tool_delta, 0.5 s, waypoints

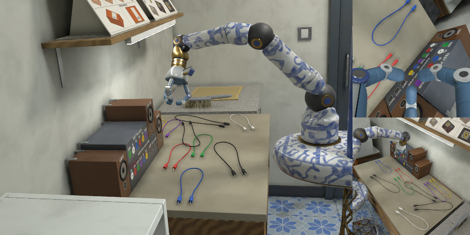R -51 428 1523, -22 84 -50, -96 -28 -3, 23, tips 0 -20 133, 17 10 132, -17 10 132. Base. Camera 687, -3 30 95, 100 8 0

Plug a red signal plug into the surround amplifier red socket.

R440466606500500500501t500500500i500500500m500500500
